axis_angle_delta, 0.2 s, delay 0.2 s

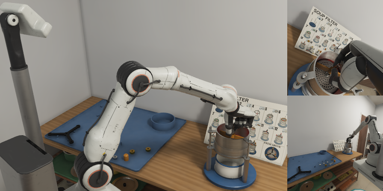R 730 -166 229, 6 3 -100, 100 2 6, 0, tips 25 52 154, 27 77 156, 9 64 89, -14 61 79, -31 60 72. Base. Camera -442 -795 1036, 63 65 -42, 71 -71 -4

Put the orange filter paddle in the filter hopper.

position: 0.2 0.0 -0.1; rotation: 0.29 0.93 0.22 0.1; thumb: 0.1 1.0 -0.4; index: 0.1 -1.0 -0.5; middle: 0.0 0.0 0.0; ring: 0.0 0.0 0.0; little: 0.1 0.0 0.0
base: 0.0 0.0 0.0
